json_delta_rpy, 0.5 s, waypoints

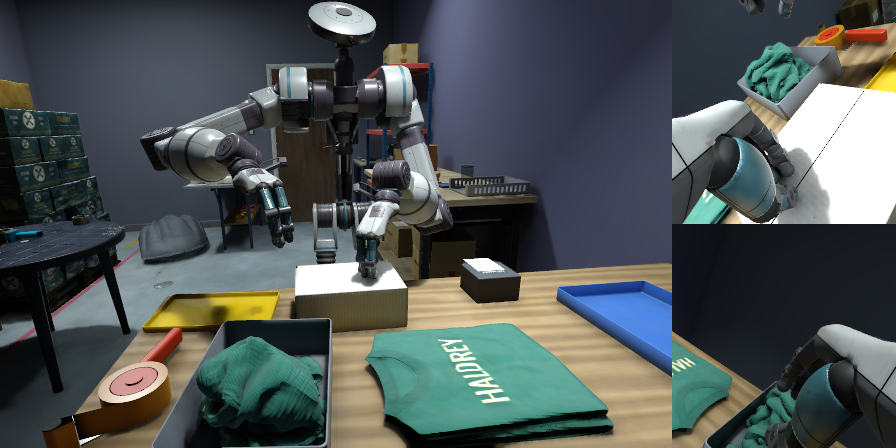R 760 -222 263, 36 24 -90, 89 20 41, 42, tips 22 26 153, 30 89 155, 6 89 154. L 617 -14 124, 2 -2 -100, -89 46 -3, 11, tips 23 -44 152, 30 -76 155, 6 -76 155. Base. Camera 1473 -172 473, -96 8 -26, 9 100 -3

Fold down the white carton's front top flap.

{"right": {"position": {"x": 16.9, "y": -46.9, "z": -15.5}, "rotation": {"roll": 7.2, "pitch": -8.5, "yaw": -20.9}, "thumb": {"thumb_x": -0.1, "thumb_y": 0.1, "thumb_z": 0.0}, "index": {"index_x": 0.0, "index_y": 0.1, "index_z": 0.0}, "middle": {"middle_x": 0.0, "middle_y": 0.8, "middle_z": 0.2}}, "left": {"position": {"x": -2.9, "y": 0.2, "z": -9.8}, "rotation": {"roll": 0.3, "pitch": 0.3, "yaw": -0.2}, "grip": 0.24, "thumb": {"thumb_x": -1.3, "thumb_y": 16.3, "thumb_z": 3.4}, "index": {"index_x": 0.2, "index_y": -2.7, "index_z": 0.7}, "middle": {"middle_x": 0.0, "middle_y": 0.4, "middle_z": 0.0}}, "base": {"forward": -0.1, "left": 0.1, "turn_left": 0.0}}
